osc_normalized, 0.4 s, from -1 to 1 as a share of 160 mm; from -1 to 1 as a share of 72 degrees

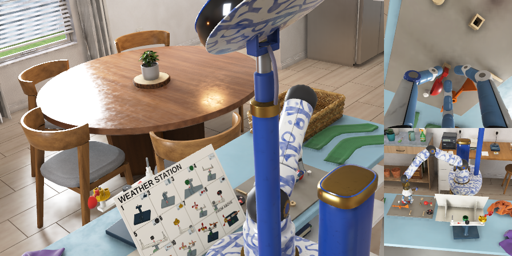R 325 -482 45, -1 0 -100, 100 0 -1, 28, tips 0 -21 147, 20 11 147, -19 11 147. Base. Camera -594 828 1048, 67 -60 -43, -70 -71 -10

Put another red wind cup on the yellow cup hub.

[0.000, 0.000, 0.000, 0.000, 0.000, 0.000, 0.80, 0.000, 0.047, 0.000, -0.021, -0.009, 0.000, 0.032, -0.017, 0.001, 0.000, 0.000, 0.000]
